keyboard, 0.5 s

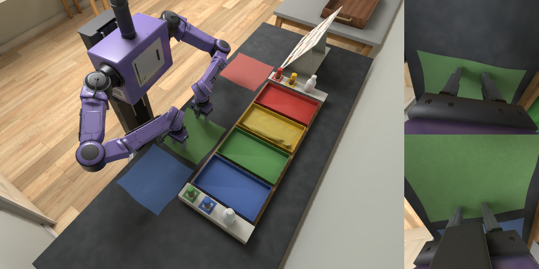R -134 976 605, 0 100 0, 81 0 -59, 45. L -23 975 759, 0 100 0, 81 0 -59, 47. Base. Camera 1800, -2 83 56, 100 3 0

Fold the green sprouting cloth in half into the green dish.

R> f5 L> f4
